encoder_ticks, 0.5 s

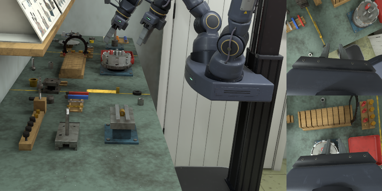R joints -9 36 23 98 -67 47 69, 554 -61 134, 50 -2 -87, -3 -100 0, 24. L joints -27 0 -29 114 -7 45 -33, 428 238 194, 36 -22 -91, -51 -86 1, 30. Torso joints 503. Base. Camera 606 1759 507, -12 -94 -33, -99 11 7
1950,2461,2304,3168,1288,2585,2837,24,1746,2052,1714,3343,1970,2555,1671,30,503,0,0,2048

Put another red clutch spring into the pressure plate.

2122,2454,2314,3115,1324,2517,2633,24,1746,2051,1715,3343,1969,2556,1672,30,503,0,0,2048
